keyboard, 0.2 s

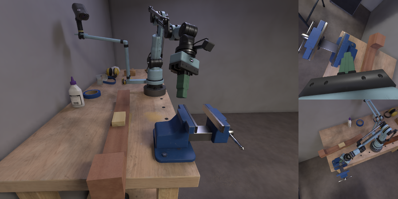R 103 164 409, -13 87 -48, -77 -39 -51, 0. Camera 1231, 0 41 91, 100 1 0

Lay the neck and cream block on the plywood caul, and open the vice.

> d47 r3 s7 k2 q6 j8
